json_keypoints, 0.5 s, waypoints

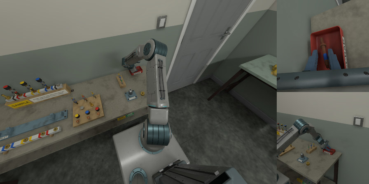R 711 -160 33, 39 -52 -76, -89 -1 -45, 24. Camera -9 121 663, 55 -24 -80, -40 -92 0
{"arm": {"points": [664.0, -97.9, 124.6, 730.5, -160.0, 43.3, 690.8, -160.5, 23.3]}}

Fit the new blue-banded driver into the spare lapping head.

{"arm": {"points": [663.9, -98.7, 149.4, 730.0, -159.7, 66.7, 689.0, -159.8, 46.6]}}
